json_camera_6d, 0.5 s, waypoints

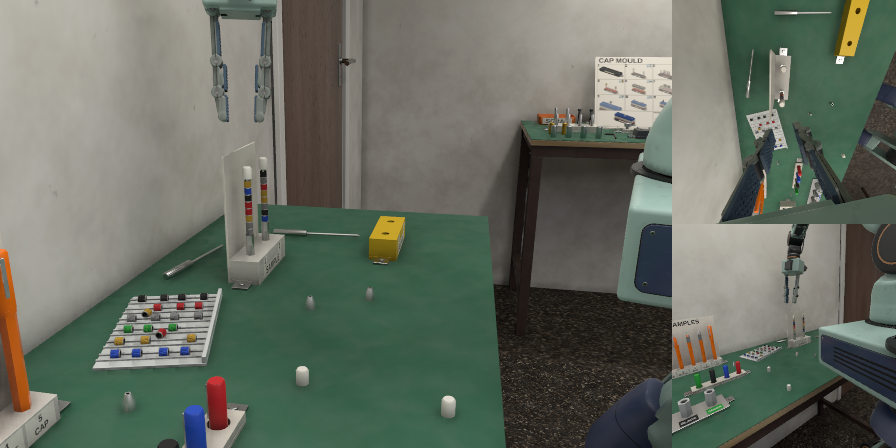R -126 -158 825, -1 100 9, 99 0 11, 34. Base. Camera 340, 0 -96 -29
{"arm": {"position": [-0.126, -0.158, 0.825], "rotation": [-0.111, -0.089, 0.990, 0.994, -0.005, 0.111], "gripper": 0.034}, "base": [0.000, 0.000, 0.000]}

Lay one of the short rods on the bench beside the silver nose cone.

{"arm": {"position": [-0.177, -0.166, 0.914], "rotation": [0.427, 0.042, 0.903, 0.884, 0.191, -0.427], "gripper": 0.034}, "base": [0.000, 0.000, 0.000]}
